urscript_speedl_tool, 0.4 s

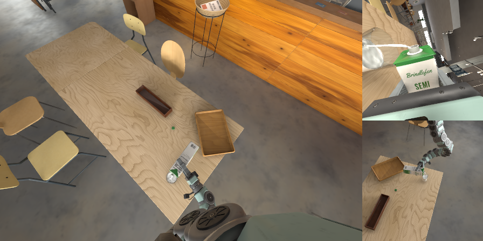R -14 810 66, -60 3 80, 6 -100 8, 67. Base. Camera 947, 0 92 39, 100 0 0

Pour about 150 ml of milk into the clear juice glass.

speedl(in_tool([-0.001, -0.015, -0.001, 0.05, 0.00, 0.25]), a=5)
rq_move(124)
set_base([0.000, 0.000, 0.000])
